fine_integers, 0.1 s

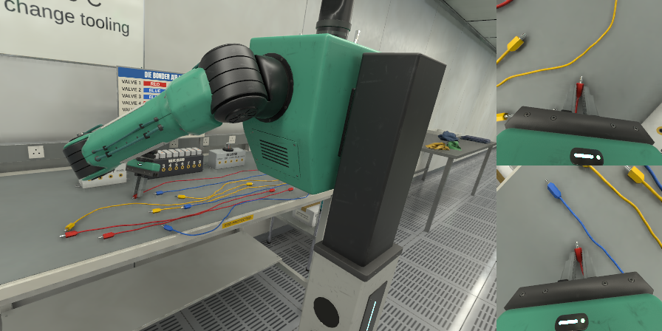R 639 -487 16, -18 -30 -94, -86 51 0, 13. L 609 232 16, -18 29 -94, 84 54 0, 13. Base. Camera -343 573 457, 70 -65 -29, -65 -75 11
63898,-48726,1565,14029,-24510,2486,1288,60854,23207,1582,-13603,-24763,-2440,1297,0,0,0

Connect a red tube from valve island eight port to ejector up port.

63993,-48771,2805,15189,-23822,2784,30,60941,23116,3286,-14914,-24067,-2672,13,3,-1,3
